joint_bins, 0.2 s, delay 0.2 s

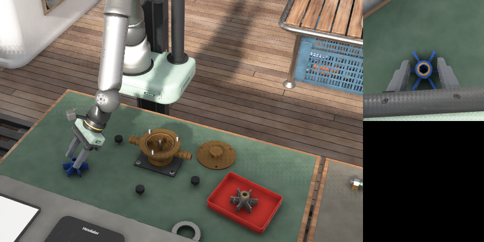R joints -27 32 -10 111 -64 27 -71, 607 75 48, 51 -35 -79, -56 -83 0, 44. Torso joints 342. Camera 1408 740 1081, -70 -27 -66, -37 93 1

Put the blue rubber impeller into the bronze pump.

128 128 128 128 128 128 127 10 128
